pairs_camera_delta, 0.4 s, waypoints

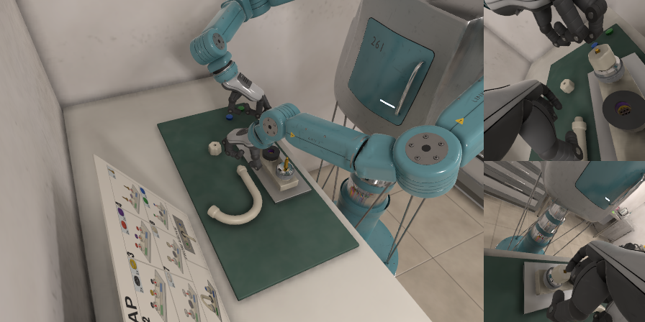R 17 -121 930, -4 71 71, 96 22 -16, 24, tips 16 20 107, 16 74 108, 7 44 74. L -1 3 885, -4 71 70, 80 44 -41, 29, tips 16 -16 107, 16 -78 108, 6 -44 74. Base. Camera 1480, 3 -71 -70

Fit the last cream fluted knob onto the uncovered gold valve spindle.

R: position x=-28 y=-10 z=+7 rotation rx=-1.1 ry=+18.8 rz=+18.0 grip=+1 thumb thumb_x=+0 thumb_y=+0 thumb_z=+0 index index_x=+0 index_y=+0 index_z=+0 middle middle_x=+0 middle_y=+0 middle_z=+0 | L: position x=+0 y=+0 z=+0 grip=+1 thumb thumb_x=+0 thumb_y=+0 thumb_z=+0 index index_x=+0 index_y=+0 index_z=+0 middle middle_x=+0 middle_y=+0 middle_z=+0 | base forward=+0 left=+0 turn_left=+0.0
